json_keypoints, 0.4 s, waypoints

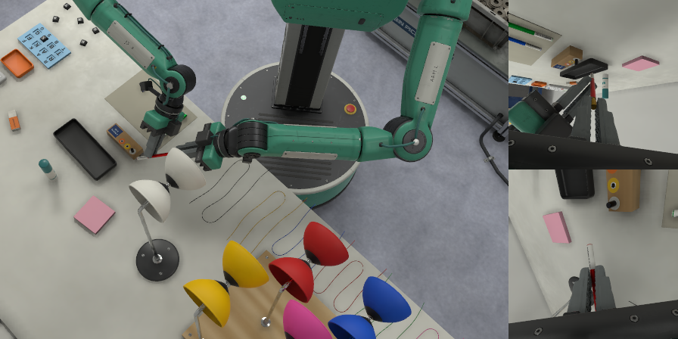R 449 -420 103, 59 -30 -75, -62 44 -65, 6. L 460 -339 148, 0 -83 -55, 99 -9 13, 7. Camera 1059 -175 1437, -41 2 -91, -9 99 6
{"right": {"points": [378.2, -384.1, 193.5, 456.7, -425.9, 111.8, 440.4, -414.4, 94.5]}, "left": {"points": [460.6, -238.9, 213.6, 473.3, -340.3, 149.2, 447.0, -338.0, 145.9]}}

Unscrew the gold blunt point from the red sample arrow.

{"right": {"points": [378.3, -384.2, 193.1, 454.5, -424.7, 109.1, 442.1, -416.0, 96.0]}, "left": {"points": [459.4, -238.8, 214.0, 466.5, -335.7, 142.9, 452.8, -343.9, 155.6]}}
